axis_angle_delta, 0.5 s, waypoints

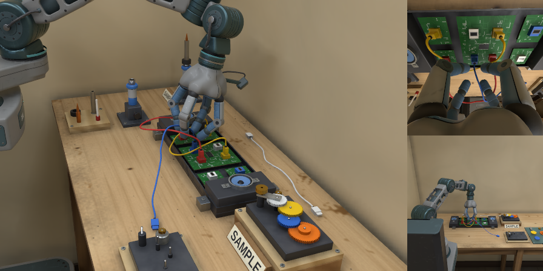R 551 -166 869, -28 -2 -96, -66 -72 21, 38, tips 0 -29 158, 29 0 158, 0 28 158, -28 0 158. Base. Camera 236 -1133 1359, 30 84 -45, 94 -33 3

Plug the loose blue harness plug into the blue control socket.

position: -5.1 -6.2 6.0; rotation: -0.02 -0.12 -0.99 34.8; gripper: 3.8; thumb: 0.0 -0.1 0.0; middle: 0.0 0.0 0.0; ring: 0.0 0.0 0.0
